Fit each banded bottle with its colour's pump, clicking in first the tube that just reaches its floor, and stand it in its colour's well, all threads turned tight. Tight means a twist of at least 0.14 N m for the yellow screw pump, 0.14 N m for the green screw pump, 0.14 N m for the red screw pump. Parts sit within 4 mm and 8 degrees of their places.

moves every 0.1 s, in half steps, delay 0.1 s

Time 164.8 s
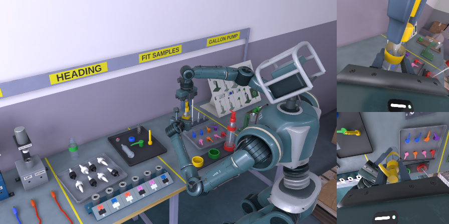C531 R522709602501600501586499551030e596662612 L525725606536524590593500463041e532741494

R500500500500608500500
R501502498500608500500e500490497
R501502498500606500500
R501500498500592497500
R500500500500570497500
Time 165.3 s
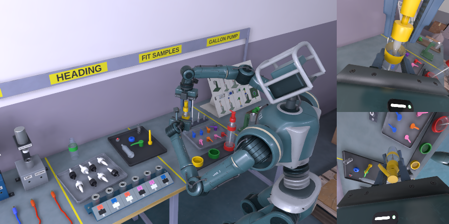C531 R522709602501600501592500461030e597660611 L525725606536524590593500463041e532741494

R500500500500542500500
hold
R502500501
hold
L497500500500496500535
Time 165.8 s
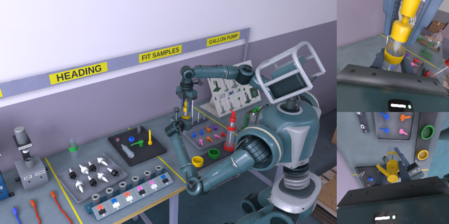C531 R522709602500600500569500428030e596660611 L525725606537524590592500462041e531741494

hold
hold
hold
R500500500500500500500
hold
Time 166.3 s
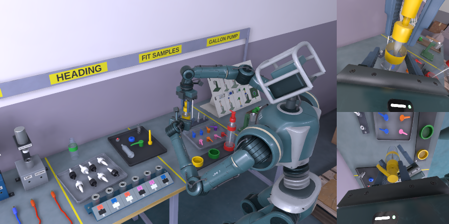C531 R522709602501600500568500426030e596660611 L525724606536524590593500463071e531741494

L500500497
L497498490
L492496480
L487492463
L480488453
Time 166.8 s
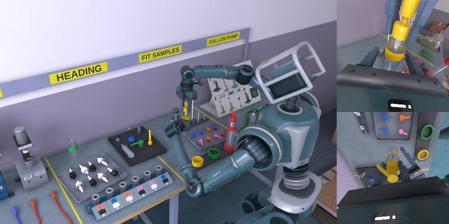C531 R522709602501600500568500426030e596660611 L523724603536524590593500463076e531741492

L471488452e497496470
L459490458
L437494474
L417496489
L408498507
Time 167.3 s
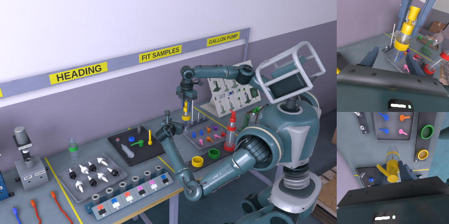C531 R522709602501600500568500426030e596660611 L511721593536524590593500463076e529739485

L412498523
R508500496 L440498535
R520502490500496500500 L475496541
R538502478500492500500e526482529 L512494541
R551504468498490499500e535476533 L533494536
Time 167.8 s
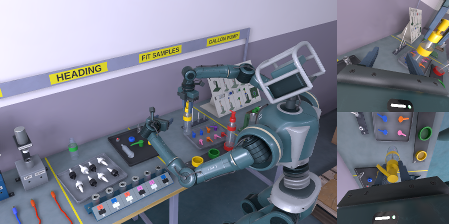C531 R525710600501600501569500428030e598659613 L495721601536524590593500463076e522730497

R558506458498486499500 L536494526
R561506450500482500500 L528496516
R554506443500478500500 L516498509
R543506437498474499500
R521508436498472499500
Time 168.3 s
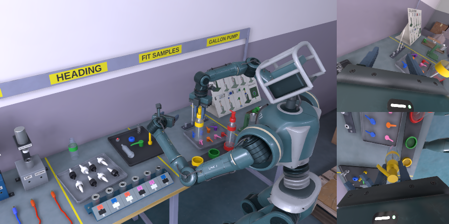C531 R540711587500600500580500441030e607654621 L503719606536524590593500463076e524731500

R500506438500472500500
R486508441500470500500e470502463
R477510444500470500500e468506459
R474512447499470502500e465512460
R476514448499470502500e470514463
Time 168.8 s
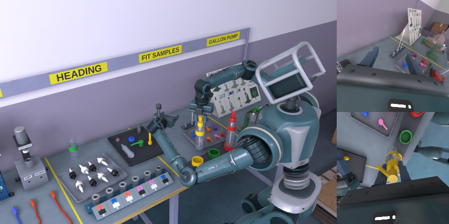C531 R538714570501600500594500465030e601655614 L502720606536524590593500463076e524732500

R488514452500474500500
R501514458500478500500
R506512472499484502500
R507510480500490500500
R504504491500496500500
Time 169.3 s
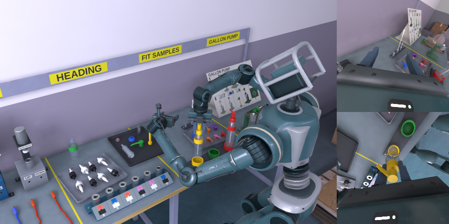C531 R537717559500600500599500486030e595658607 L502720606536524590593500463076e524732500

hold
hold
hold
hold
R498504499
R500512497
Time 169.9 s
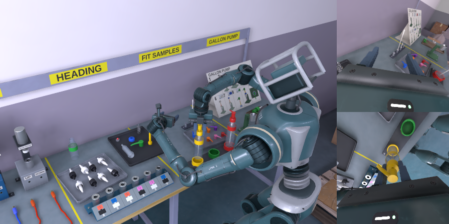C531 R537718559500600500599500487030e595658607 L502720606536524590593500463076e524732500

R498522496
R498530496
R500532497
R501530498
R500524500
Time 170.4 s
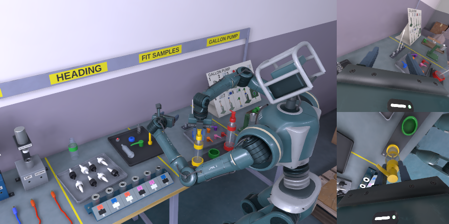C531 R537725558500600500599500487030e593661606 L502720606536524590593500463076e524732500

R500514500
R500506500
hold
hold
R500500500500500500514
hold
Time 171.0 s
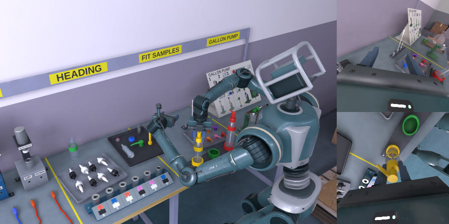C531 R537727558500600500599500487030e593663607 L502719606536524590593500463076e524732500

hold
hold
R500486500
R500464500
R500440503500498500500e511466495
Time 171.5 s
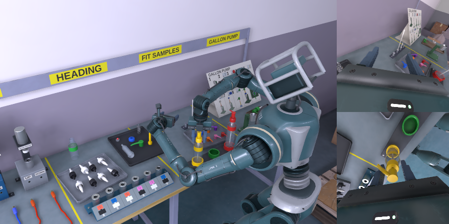C531 R537726558500600500599500487044e593662607 L502720606536524590593500463076e524732500

R501418508502492501500
R506420532505468506500
R513444567511432513500
R518462595518408516500e556484573
R520468601523400516500e565486574
